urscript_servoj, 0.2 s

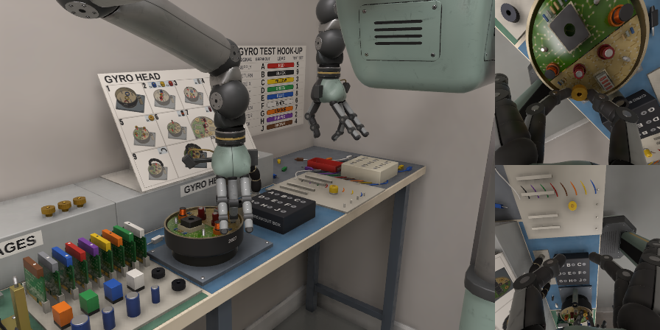R joints 114 66 -129 131 -71 -3 -27, 379 -323 202, 0 0 -100, -100 3 0, 36, tips 0 -28 144, 23 101 130, 0 26 147, -23 101 131. L joints 85 19 -113 113 -68 -14 -43, 383 60 97, -1 -1 -100, 71 -70 0, 21, tips 0 23 145, 23 -100 131, 0 -16 146, -23 -100 131. Torso joints 843. Base. Camera -134 651 427, 60 -75 -28, -78 -63 0
servoj([1.9876, 1.1451, -2.2447, 2.2799, -1.2453, -0.0599, -0.4707]) # right
rq_move(183) # right
set_thumb([0.000, -0.028, 0.144]) # right
set_index([0.023, 0.101, 0.130]) # right
set_middle([0.000, 0.026, 0.147]) # right
set_ring([-0.023, 0.101, 0.131]) # right
servoj([1.4813, 0.3362, -1.9805, 1.9714, -1.1870, -0.2379, -0.7419]) # left
rq_move(212) # left
set_thumb([0.000, 0.023, 0.145]) # left
set_index([0.023, -0.100, 0.131]) # left
set_middle([0.000, -0.016, 0.146]) # left
set_ring([-0.023, -0.100, 0.131]) # left
set_torso([0.843])
set_base([0.000, 0.000, 0.0000])

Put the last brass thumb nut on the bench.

servoj([1.9851, 1.1451, -2.2459, 2.2794, -1.2431, -0.0628, -0.4712]) # right
set_index([0.023, 0.103, 0.129]) # right
set_ring([-0.023, 0.103, 0.128]) # right
servoj([1.5134, 0.3350, -1.9776, 1.9968, -1.1939, -0.2143, -0.7162]) # left
rq_move(243) # left
set_thumb([0.000, 0.019, 0.144]) # left
set_index([0.023, -0.094, 0.136]) # left
set_middle([0.000, -0.010, 0.145]) # left
set_ring([-0.023, -0.094, 0.136]) # left
set_torso([0.844])
set_base([0.000, 0.000, -0.0001])
